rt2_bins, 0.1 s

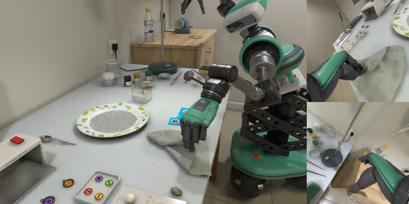R 521 28 323, 0 0 -100, 100 0 0, 96, tips 15 -12 123, 21 106 124, 4 106 125, -13 107 122, -28 104 102. L 328 878 30, 5 12 -99, -37 -92 -13, 0, tips 15 -38 125, 24 -50 126, 4 -48 126, -10 -40 60, -21 -40 55. Camera 210 1420 414, 35 -84 -42, -93 -37 -3

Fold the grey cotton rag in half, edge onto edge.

0 128 128 128 128 128 128 0 128 128 128 128 128 128 128 128 128 128 128 128 128 128 128 129 129 131 132 125 124 255 128 128 128 128 128 128 128 128 128 128 128 127 128 128 127
